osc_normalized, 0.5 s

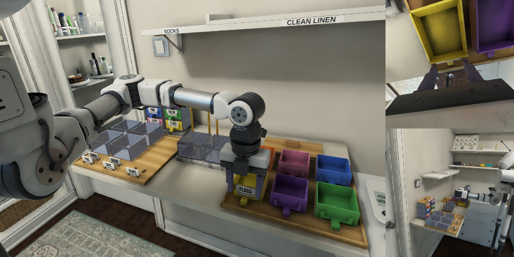R 554 -292 55, 0 0 -100, 0 -100 0, 62. Base. Camera 89 -408 456, 80 43 -42, 45 -89 -8

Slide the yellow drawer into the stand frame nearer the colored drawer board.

[0.000, -0.001, -0.162, 0.000, 0.000, 0.000, 0.49, 0.000, 0.000, 0.000]
